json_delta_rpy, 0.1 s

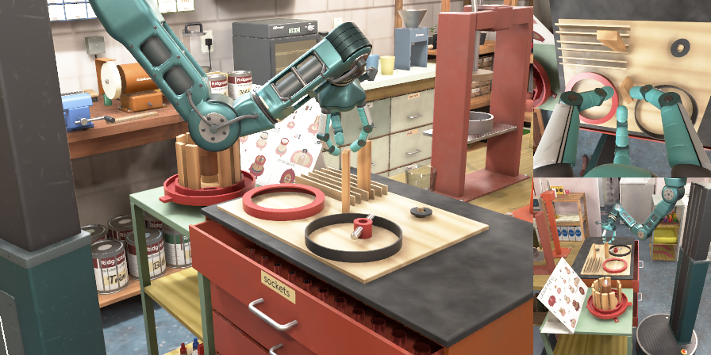R 453 -240 157, 24 9 -97, -63 -75 -22, 29, tips 0 -23 152, 19 11 152, -20 11 152. Base. Camera -541 -871 481, 73 61 -32, 63 -77 -4

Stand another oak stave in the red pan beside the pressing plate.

{"arm": {"position": {"x": 0.1, "y": 0.3, "z": -6.9}, "grip": 0.20}}
